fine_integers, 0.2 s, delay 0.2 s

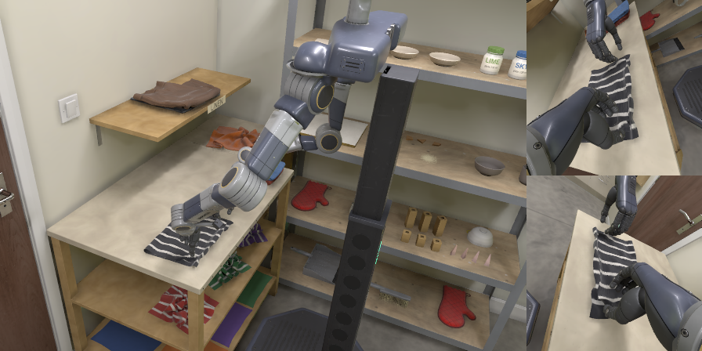R 400 32 857, 0 0 -100, 46 89 0, 34, tips 15 22 124, 21 71 126, 4 71 125, -13 72 122, -27 74 109. L 398 256 857, 0 0 -100, -39 92 0, 34, tips 15 -22 124, 21 -71 125, 4 -71 125, -13 -72 121, -27 -73 109. Base. Camera -208 1265 1837, 30 -81 -50, -92 -39 7
40007,3248,85704,7506,30491,10,3431,1465,2171,12443,2115,7108,12550,425,7095,12493,-1270,7153,12151,-2731,7352,10908,39767,25556,85694,6275,-30755,-10,3420,1483,-2200,12412,2121,-7094,12494,413,-7147,12504,-1251,-7219,12141,-2738,-7334,10877,0,0,0

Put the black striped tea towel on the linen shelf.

40033,3219,86385,7594,30473,-1,3417,1464,2183,12443,2112,7124,12483,428,7103,12490,-1267,7160,12147,-2702,7342,10904,39710,25556,86304,6437,-30700,5,3381,1470,-2218,12397,2120,-7150,12478,416,-7154,12501,-1248,-7226,12137,-2730,-7341,10874,15,2,-2
